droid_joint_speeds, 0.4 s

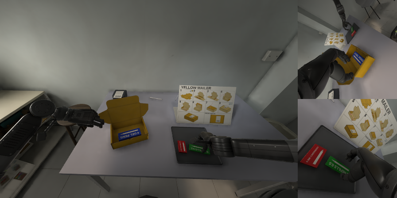R joints -21 93 -18 134 18 -64 100, 304 -412 60, -4 -8 -100, 88 -47 0, 50, tips 15 14 124, 23 80 126, 6 79 126, -10 40 66, -21 39 60. L joints 52 43 -38 91 99 -79 -77, 495 166 194, 29 -23 -93, 26 95 -16, 39, tips 14 -20 124, 24 -74 125, 6 -74 125, -10 -40 66, -22 -39 59. Torso joints 290. Base. Head -15 36. Camera 97 -23 644, 76 -20 -62, -25 -97 1

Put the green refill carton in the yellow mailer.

[0.12, -0.48, -0.11, -0.17, -0.19, -0.09, -0.33, 0.47, 0.000, 0.000, 0.000, 0.000, 0.000, 0.000, 0.000, 0.000, 0.000, 0.000, 0.000, 0.000, 0.000, 0.000, 0.000, 0.00, 0.00, 0.00, 0.00, 0.00, 0.00, 0.00, 0.60, 0.000, 0.000, 0.000, 0.000, 0.000, 0.000, 0.000, 0.000, 0.000, 0.000, 0.000, 0.000, 0.000, 0.000, 0.000, -0.001, 0.000, 0.000, 0.000, 0.00, 0.00]
